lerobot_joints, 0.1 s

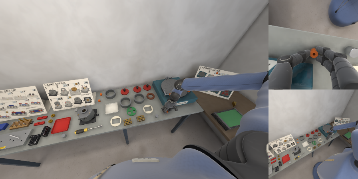R joints 80 69 -114 117 -61 -18 38, 534 -456 20, 1 0 -100, -11 99 0, 14, tips 0 -20 176, 15 17 178, -15 16 177. Torso joints 836. Base. Head -12 46. Camera 134 -26 849, 68 -14 -72, -21 -98 0
{"j1.pos": 80.5, "j2.pos": 69.1, "j3.pos": -114.1, "j4.pos": 116.8, "j5.pos": -61.1, "j6.pos": -18.1, "j7.pos": 37.8, "grip.pos": 9, "thumb_x.pos": 0.0, "thumb_y.pos": -19.6, "thumb_z.pos": 175.9, "index_x.pos": 15.2, "index_y.pos": 16.9, "index_z.pos": 178.3, "middle_x.pos": -15.2, "middle_y.pos": 16.3, "middle_z.pos": 177.4, "t1.pos": 836.4, "forward.pos": 0.0, "left.pos": 0.0, "turn_left.pos": 0.0, "pan.pos": -12.1, "tilt.pos": 46.0}

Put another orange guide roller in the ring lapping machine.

{"j1.pos": 80.5, "j2.pos": 69.1, "j3.pos": -114.0, "j4.pos": 116.8, "j5.pos": -61.2, "j6.pos": -18.2, "j7.pos": 37.8, "grip.pos": 0, "thumb_x.pos": 0.0, "thumb_y.pos": -6.3, "thumb_z.pos": 170.6, "index_x.pos": 15.2, "index_y.pos": 5.3, "index_z.pos": 173.6, "middle_x.pos": -15.2, "middle_y.pos": 6.7, "middle_z.pos": 174.2, "t1.pos": 836.4, "forward.pos": 0.0, "left.pos": 0.0, "turn_left.pos": 0.0, "pan.pos": -11.9, "tilt.pos": 46.1}
